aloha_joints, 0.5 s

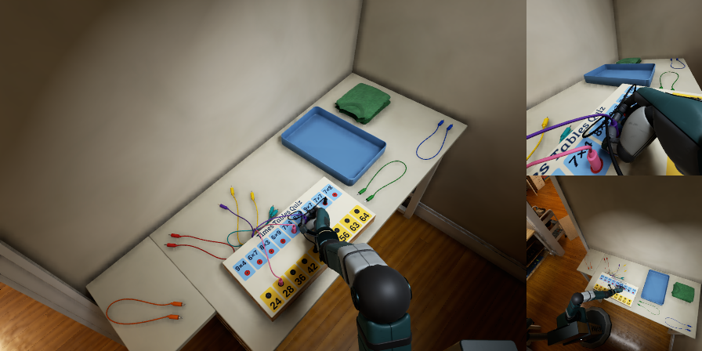R joints 79 26 124 -27 62, 205 -573 65, 62 -42 -66, -56 -83 0, 3, tips 18 32 107, 19 56 109, 7 43 74. Torso joints 486. Base. Camera 248 27 1098, 8 -61 -79, -100 -2 -8
[1.385, 0.450, 2.158, -0.479, 1.079, 0.03, 0.018, 0.032, 0.107, 0.019, 0.056, 0.109, 0.007, 0.043, 0.074, 0.486, 0.000, 0.000, 0.000]

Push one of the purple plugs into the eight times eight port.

[1.384, 0.449, 2.158, -0.479, 1.080, 0.00, 0.020, 0.051, 0.096, 0.023, 0.038, 0.096, 0.007, 0.043, 0.069, 0.486, 0.000, 0.000, 0.000]
